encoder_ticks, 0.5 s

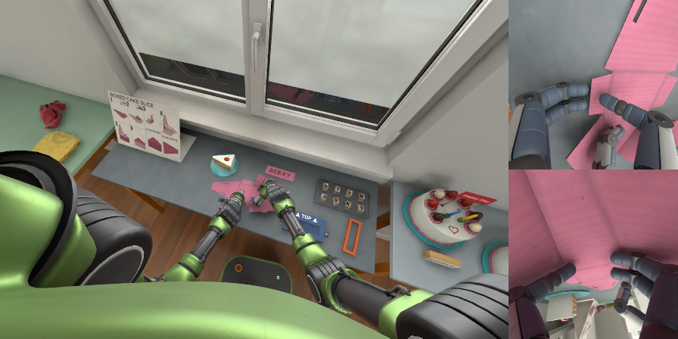R joints -32 5 68 -9 -28 -120, 476 90 8, 1 53 -85, -98 15 9, 44, tips 0 -31 129, 12 30 131, -12 30 130. L joints -17 -20 92 -32 -23 -141, 407 155 3, 22 -1 -98, 97 -3 22, 14, tips 0 16 129, 12 -15 131, -12 -15 131. Torso joints 751. Base. Camera 94 14 960, 48 10 -87, 21 -98 0
1685,2102,2817,1944,1733,682,44,0,-31,129,12,30,131,-12,30,130,1859,1817,3093,1683,1787,447,14,0,16,129,12,-15,131,-12,-15,131,751,0,0,2048

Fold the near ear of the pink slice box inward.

1687,2111,2792,1963,1734,669,50,0,-37,133,12,30,131,-12,30,130,1864,1830,3081,1684,1792,443,14,0,16,129,12,-14,130,-12,-15,131,751,0,0,2048
